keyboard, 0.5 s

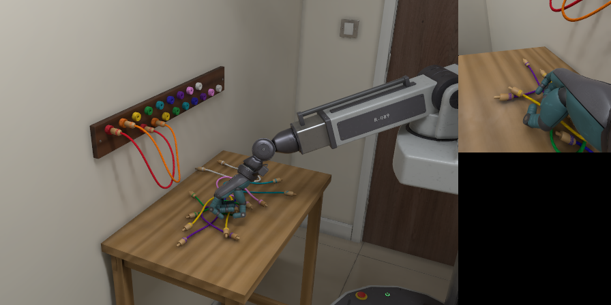R 7 759 1186, 5 94 -35, -99 1 -10, 9, tips 18 28 104, 18 69 105, 7 36 86, -9 31 78, -18 32 70. Base. Camera 784, 0 42 91, 100 -1 0

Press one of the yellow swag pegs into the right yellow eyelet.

> a13 f28 w3 i6 e2 j1 x4 thumb 0 0 -1 index 0 -2 -1 ring 0 1 0 little 0 0 1
